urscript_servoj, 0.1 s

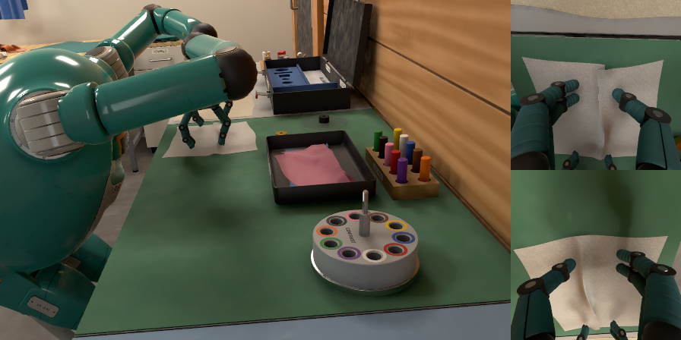R joints 130 30 -74 108 101 -90 -66, 355 85 30, -2 1 -100, -99 10 2, 59, tips 0 -38 146, 12 38 147, -12 38 147. L joints 135 99 -93 137 -74 83 59, 374 261 30, -1 0 -100, 99 -11 -1, 48, tips 0 33 146, 12 -32 147, -12 -32 147. Torso joints 298. Base. Camera 381 -1054 433, 8 91 -40, 99 -11 -7
servoj([2.2765, 0.5192, -1.2832, 1.8923, 1.7575, -1.5657, -1.1595]) # right
rq_move(135) # right
set_thumb([0.000, -0.038, 0.146]) # right
set_index([0.012, 0.038, 0.147]) # right
set_middle([-0.012, 0.038, 0.147]) # right
servoj([2.3649, 1.7245, -1.6261, 2.3938, -1.2922, 1.4422, 1.0275]) # left
rq_move(158) # left
set_thumb([0.000, 0.033, 0.146]) # left
set_index([0.012, -0.032, 0.147]) # left
set_middle([-0.012, -0.032, 0.147]) # left
set_torso([0.298])
set_base([0.000, 0.000, 0.0000])

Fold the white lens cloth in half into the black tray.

servoj([2.2767, 0.5163, -1.2833, 1.8873, 1.7570, -1.5663, -1.1614]) # right
set_index([0.012, 0.037, 0.147]) # right
servoj([2.3631, 1.7293, -1.6263, 2.3970, -1.2936, 1.4418, 1.0256]) # left
set_index([0.012, -0.032, 0.146]) # left
set_base([0.000, 0.000, 0.0001])
